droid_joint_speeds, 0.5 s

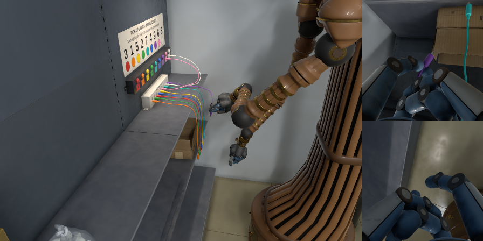R joints 90 28 -135 63 11 -31 -108, 442 -325 381, 30 -2 -95, -82 50 -27, 0, tips 0 28 136, 20 1 179, 0 -25 92, -20 0 178. L joints -2 43 -92 90 -6 -80 47, 593 -290 829, 73 -22 -64, -34 70 -63, 0, tips 0 -29 136, 11 0 177, 0 27 89, -10 0 177. Torso joints 398. Base. Camera 379 1309 1641, 23 -85 -48, -97 -23 -5

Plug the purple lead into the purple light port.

[0.00, 0.00, 0.00, 0.00, 0.00, 0.00, 0.00, 1.00, 0.000, 0.000, 0.000, 0.000, 0.000, 0.000, 0.000, 0.000, 0.000, 0.000, 0.000, 0.000, -0.01, 0.28, -0.07, 0.20, 0.35, -0.19, -0.63, 1.00, 0.000, 0.000, 0.000, 0.000, 0.000, 0.000, 0.000, 0.000, 0.000, 0.000, 0.000, 0.000, 0.000, 0.000, 0.000, 0.000]
